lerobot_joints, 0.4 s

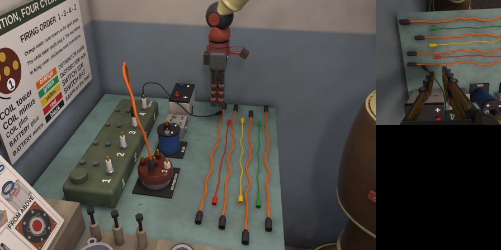R joints 68 28 30 84 -1 39 -19, 258 -555 899, -2 2 -100, 75 67 0, 22. Torso joints 268. Base. Camera 969 184 1471, -51 -65 -55, -78 62 0
{"j1.pos": 67.5, "j2.pos": 27.7, "j3.pos": 30.2, "j4.pos": 84.2, "j5.pos": -0.8, "j6.pos": 39.1, "j7.pos": -18.7, "grip.pos": 17, "t1.pos": 267.6, "forward.pos": 0.0, "left.pos": 0.0, "turn_left.pos": 0.0}

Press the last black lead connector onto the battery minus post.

{"j1.pos": 69.2, "j2.pos": 29.1, "j3.pos": 30.6, "j4.pos": 83.1, "j5.pos": 0.6, "j6.pos": 37.5, "j7.pos": 24.2, "grip.pos": 17, "t1.pos": 267.5, "forward.pos": 0.1, "left.pos": 0.0, "turn_left.pos": 0.0}
